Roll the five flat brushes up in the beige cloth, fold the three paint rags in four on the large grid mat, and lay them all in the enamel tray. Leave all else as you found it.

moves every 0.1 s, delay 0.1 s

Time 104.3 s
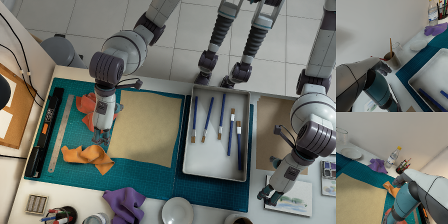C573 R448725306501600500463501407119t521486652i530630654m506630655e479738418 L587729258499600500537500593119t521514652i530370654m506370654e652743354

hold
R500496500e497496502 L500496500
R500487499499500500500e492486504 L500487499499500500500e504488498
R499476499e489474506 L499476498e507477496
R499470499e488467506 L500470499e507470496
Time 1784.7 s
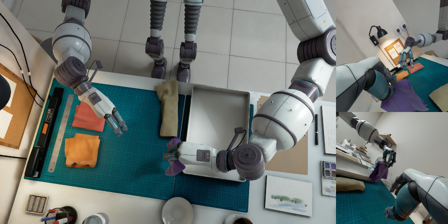C573 R451732308532586460553449433050t521523653i530593655m506593655e395735449 L504713277452587504587548491000t523451652i529430655m506431654e624676355

L521502508501501502500
L521502508
L521501507500500502500
L521502508501500502500
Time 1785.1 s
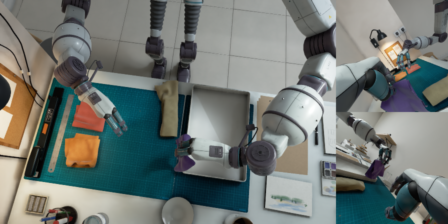C573 R451732308532586460553449433050t521523653i530593655m506593655e395735449 L513714281449586505586551491000t523451652i529430655m506431654e630677361

L520502507501501502500
L515506504500501502500e508500507
L511512501
L508514499501500502500
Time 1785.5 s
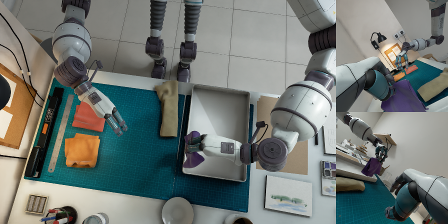C573 R451731308532586460553449433050t521523653i530593655m506593655e395735449 L520714283447585506584553490000t523451652i529430655m506431654e635677365

L508514499
L508515499
L509513498500500501500
L511510498
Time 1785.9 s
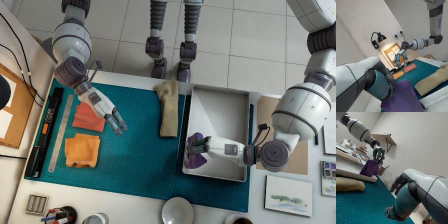C573 R451732308532586460553449433050t521523653i530593655m506593655e395736449 L524721283445584506583555491000t523451652i529430655m506431654e635680367

L514508498
L515505498
L515504498
L514504498e504497502
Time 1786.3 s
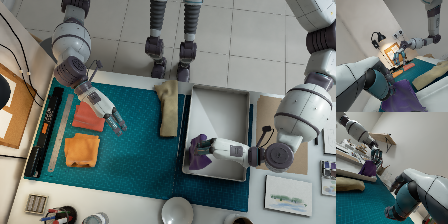C573 R451732308532586460553449433050t521523653i530593655m506593655e395735449 L529724282445583506582556491000t523451652i529430655m506431654e635681368

L514505498e503497502
L515504498e503498502
L515505498e503499502
L515506498500500499500
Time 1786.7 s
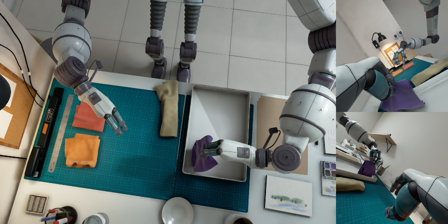C573 R451731308532586460553449433050t521523653i530593655m506593655e395735449 L534726281445583506582556491000t523451652i529430655m506431654e637681369

L514506498500500498500
L514506497500500498500
L514507498500500497500
L514507498
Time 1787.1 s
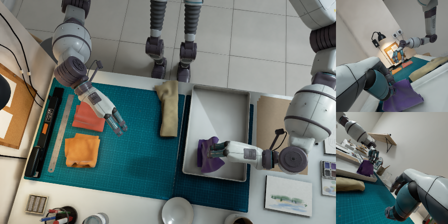C573 R451731308532586460553449433050t521523653i530593655m506593655e395735449 L541728280446584506583554491000t523451652i529430655m506431654e638680370

L514506498500500497500
L514507498500500497500
L513506498
L508504499
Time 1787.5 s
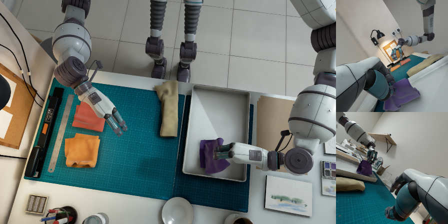C573 R451732308532586460553449433050t521523653i530593655m506593655e395735449 L547731280449586506585551491000t523451652i529430655m506431654e639680371

L503501499499500499500
L500500500
hold
hold
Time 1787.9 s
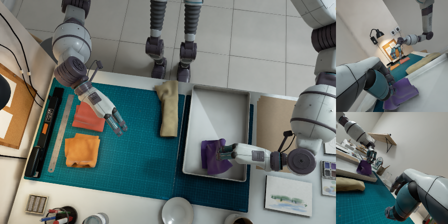C573 R451732308532586460553449433050t521523653i530593655m506593655e395735449 L550732279450587505586550490000t523451652i529430655m506431654e639680371

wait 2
L504503499500500498500e501495498
L509507498500500495500
L511508498500500494500
L511509499499500494500
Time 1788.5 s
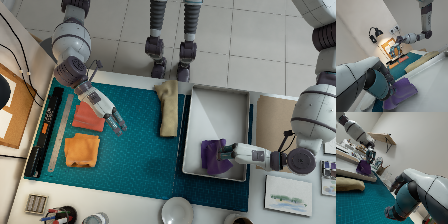C573 R451731308532586460553449433050t521523653i530593655m506593655e395735449 L551734279453588505588547490000t523451652i529430655m506431654e640678371

L511509499499500494500
L511509498499500494500
L511509498500500494500
L510509498500500493500
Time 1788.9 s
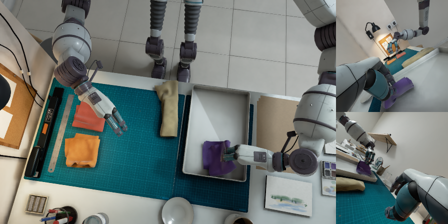C573 R451732308532586460553449433050t521523653i530593655m506593655e395735449 L556738278461592504591540490000t523451652i529430655m506431654e640677371

L509509498499500492500
L508509499498501490500
L507510500499500489500
L507510499499500489500
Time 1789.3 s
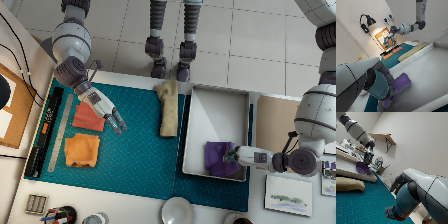C573 R451732308532586460553449433050t521523653i530593655m506593655e395735449 L560742278471596503595529489000t523451652i529430655m506431654e641675370

L507511499499500490500e501491496
L507511498498500490500
L505509499499500490500
L502506500499500491500
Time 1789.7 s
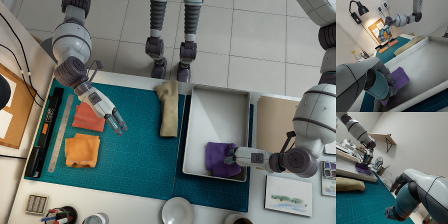C573 R451732308532586460553449433050t521523653i530593655m506593655e395735449 L564746277484599502598516489000t523451652i529430655m506431654e641672368

L501506500499500492500m500505498
L501507500499500492500
L501506500499500492500
L501505500499500492500
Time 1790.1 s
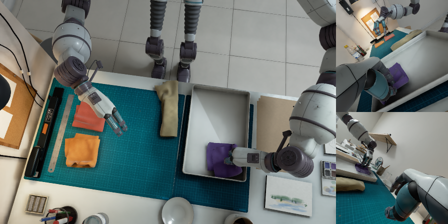C573 R451732308532586460553449433050t521523653i530593655m506593655e395735449 L565750277496600501599504489000t523451652i529430655m506431654e640671367

hold
Li500512496
L500500499
hold
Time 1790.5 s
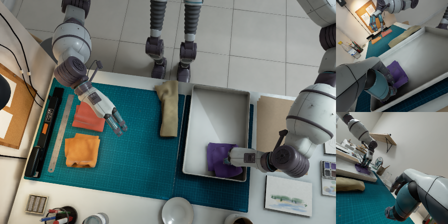C573 R451732308532586460553449433050t521523653i530593655m506593655e395735449 L566751277505600499599495489000t523451652i529431655m506432654e640670366

Lt500485495
hold
L500500501
L499500502500501500500t500484494i500512495
L498500504
L497500504500501500500
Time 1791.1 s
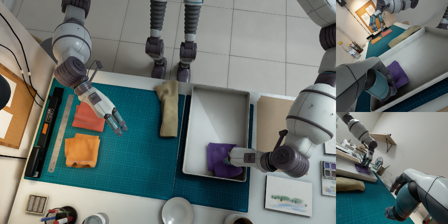C573 R451732308532586460553449433050t521523653i530593655m506593655e395735449 L566751277505600499599495489000t523452653i530431655m506432654e640670366

L497500505500501500500m501505498
L497500505500501501500
L497501505500501501500
L497501505500502501500
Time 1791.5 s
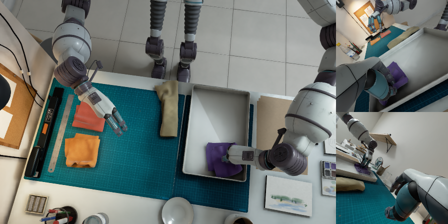C573 R451732308532586460553449433050t521523653i530593655m506593655e395735449 L565751279504600499599496487000t523452653i530431655m506432654e640670367

L497500504
L498500503t500489496i499509497m500504498
L498500501t499497499i500503499m499500499
L498501501501500501500t498504501i500497500m499496500
